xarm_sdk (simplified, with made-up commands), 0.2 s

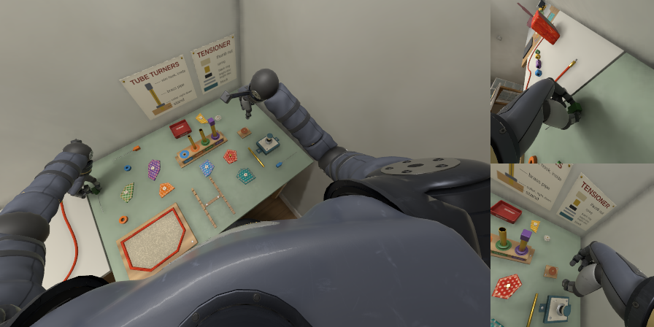R 540 -175 1013, 0 0 -100, 100 0 0, 20, tips 15 23 124, 15 71 126, 6 43 74, -10 40 66, -22 39 59. L 517 524 816, -13 -4 -99, 29 -96 0, 6, tips 15 -32 125, 15 -62 126, 6 -44 73, -10 -40 66, -21 -39 59. Base. Camera 108 -21 1500, 41 -14 -90, -33 -94 0
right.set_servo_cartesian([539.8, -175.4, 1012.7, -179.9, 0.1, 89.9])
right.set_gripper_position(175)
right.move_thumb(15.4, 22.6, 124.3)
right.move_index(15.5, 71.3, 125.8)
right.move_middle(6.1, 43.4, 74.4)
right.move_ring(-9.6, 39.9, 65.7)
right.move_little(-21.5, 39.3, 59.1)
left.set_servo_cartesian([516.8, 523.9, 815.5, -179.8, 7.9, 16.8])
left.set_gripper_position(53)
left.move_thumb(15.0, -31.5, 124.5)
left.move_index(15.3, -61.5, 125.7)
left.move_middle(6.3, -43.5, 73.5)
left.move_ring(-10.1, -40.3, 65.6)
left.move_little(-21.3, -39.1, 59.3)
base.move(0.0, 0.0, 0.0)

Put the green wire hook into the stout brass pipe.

right.set_servo_cartesian([540.0, -175.3, 1012.7, -179.9, 0.1, 89.9])
right.move_thumb(15.6, 22.2, 124.3)
right.move_index(15.4, 71.4, 125.7)
right.move_middle(6.0, 43.7, 74.1)
right.move_ring(-9.6, 39.8, 65.7)
right.move_little(-21.4, 39.3, 58.9)
left.set_servo_cartesian([517.0, 523.8, 815.5, -179.9, 7.9, 16.8])
left.set_gripper_position(0)
left.move_thumb(16.0, -44.1, 120.5)
left.move_index(17.4, -50.2, 121.9)
left.move_middle(6.3, -43.5, 70.6)
left.move_ring(-10.1, -40.3, 63.1)
left.move_little(-20.6, -39.1, 56.7)
